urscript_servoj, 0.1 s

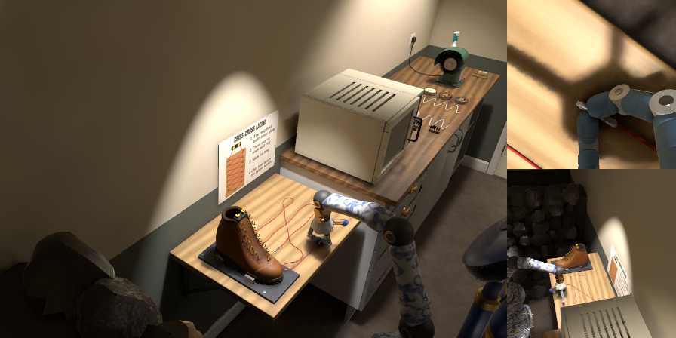R joints 28 22 6 86 -15 69 -103, 493 -248 803, -2 -22 -98, 9 97 -22, 57, tips 0 -93 137, 8 0 131, -8 1 131. Torso joints 257. Base. Camera 121 1125 2038, 38 -75 -54, -87 -48 5
servoj([0.4890, 0.3876, 0.0985, 1.5036, -0.2668, 1.1981, -1.7902])
rq_move(153)
set_thumb([0.000, -0.093, 0.137])
set_index([0.008, 0.000, 0.131])
set_middle([-0.008, 0.001, 0.131])
set_torso([0.257])
set_base([0.000, 0.000, 0.0000])

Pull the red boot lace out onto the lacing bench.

servoj([0.4888, 0.3890, 0.0983, 1.5070, -0.2674, 1.1935, -1.7888])
rq_move(179)
set_thumb([0.000, -0.092, 0.137])
set_index([0.004, 0.000, 0.128])
set_middle([-0.003, 0.000, 0.128])
set_base([0.000, 0.000, 0.0003])
